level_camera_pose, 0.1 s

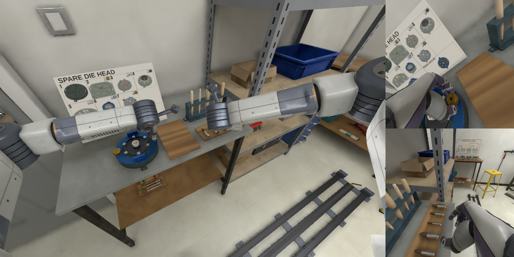R 135 413 476, -18 82 55, 95 0 30, 28, tips 15 17 124, 15 77 125, 6 44 74, -10 40 66, -21 39 59. L -177 467 453, 0 100 0, 46 0 -89, 23, tips 15 -27 124, 24 -64 125, 7 -65 126, -10 -43 56, -22 -42 51. Base. Head 0 43. Camera 1381, 0 68 73, 100 0 0
R534603369482582555595500530028t500500500i500500500m500500500r500500500l500500500 L456617363500600500546500411023t500500500i500500500m500500500r500500500l500500500 B500500500 E500500

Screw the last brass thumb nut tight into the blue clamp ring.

L456617363500600500546500411008t501486496i499507498m499507498 E499500
